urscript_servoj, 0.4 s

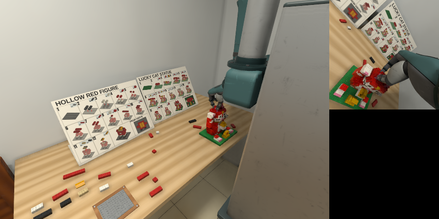R joints -67 54 132 -45 -19, 223 387 170, 21 -1 -98, 15 99 3, 0, tips 16 36 124, 16 57 125, 7 45 63. Torso joints 925. Base. Camera -429 40 533, 59 66 -47, 74 -68 -3
servoj([-1.1629, 0.9344, 2.3005, -0.7916, -0.3304])
rq_move(255)
set_thumb([0.016, 0.036, 0.124])
set_index([0.016, 0.057, 0.125])
set_middle([0.007, 0.045, 0.063])
set_torso([0.925])
set_base([0.000, 0.000, 0.0000])

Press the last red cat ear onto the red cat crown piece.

servoj([-1.1603, 0.9655, 2.2808, -0.7957, -0.3318])
rq_move(254)
set_thumb([0.018, 0.061, 0.113])
set_index([0.021, 0.032, 0.114])
set_torso([0.924])
set_base([0.000, 0.000, -0.0001])
